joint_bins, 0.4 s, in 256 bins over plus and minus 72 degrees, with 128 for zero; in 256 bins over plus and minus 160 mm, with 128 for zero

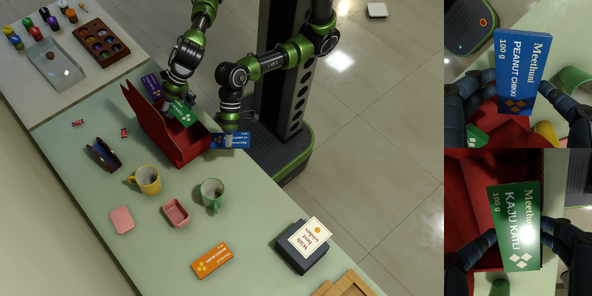R joints -41 2 99 -26 -72 -137, 448 42 133, -1 0 -100, -100 0 1, 50, tips 0 -33 145, 12 34 147, -12 34 147. L joints -4 -17 122 -30 -78 -131, 399 252 153, 0 0 -100, 70 71 0, 50, tips 0 34 145, 12 -34 146, -12 -34 146. Torso joints 734. Base. Camera 843 795 1283, -31 -41 -86, -77 64 -3

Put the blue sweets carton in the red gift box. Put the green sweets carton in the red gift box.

134 135 118 131 134 124 71 128 128 128 128 128 128 128 128 128 145 141 112 128 132 128 71 128 128 128 128 128 128 128 128 128 128 128 128 128
